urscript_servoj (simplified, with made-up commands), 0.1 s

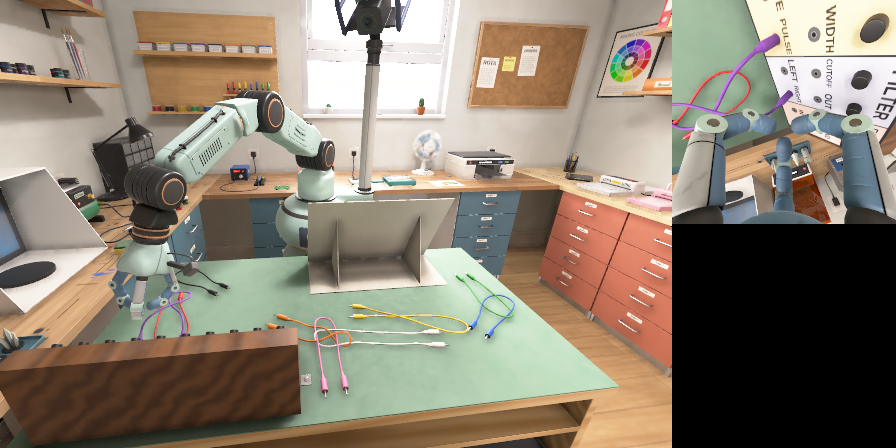R joints 30 55 57 -7 48 21, 609 -390 952, 16 -25 -95, 67 -68 29, 19, tips 0 -18 132, 15 9 131, -15 9 131. Torso joints 307. Base. Camera 1141 -75 1339, -92 12 -38, 13 99 1
servoj([0.5170, 0.9562, 0.9966, -0.1242, 0.8426, 0.3614])
rq_move(221)
set_thumb([0.000, -0.018, 0.132])
set_index([0.015, 0.009, 0.131])
set_middle([-0.015, 0.009, 0.131])
set_torso([0.307])
set_base([0.000, 0.000, 0.0000])

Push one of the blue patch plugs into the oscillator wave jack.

servoj([0.5170, 0.9175, 1.0260, -0.1256, 0.8477, 0.3602])
rq_move(225)
set_thumb([0.000, -0.016, 0.131])
set_index([0.013, 0.008, 0.130])
set_middle([-0.013, 0.008, 0.130])
set_base([0.000, 0.000, -0.0002])
